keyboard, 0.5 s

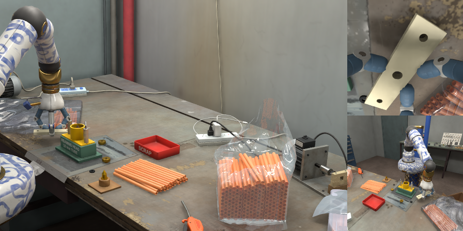R -407 689 1839, -1 100 -1, -18 1 98, 33, tips 0 -30 134, 18 13 131, -18 13 131. Base. Camera 718, 1 32 95, 100 -2 0

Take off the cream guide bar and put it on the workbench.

> f25 x15
